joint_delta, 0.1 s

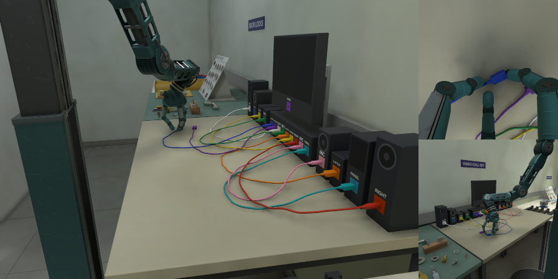R joints -52 22 64 36 -101 67, 276 351 874, 2 2 -100, 97 -22 2, 35, tips 0 -18 153, 37 21 153, -15 9 153. Torso joints 825. Base. Camera 84 -891 1210, 25 92 -30, 96 -27 -3

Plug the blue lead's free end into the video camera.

R500502487499510493500t500500500i500500500m500500500 B500500500
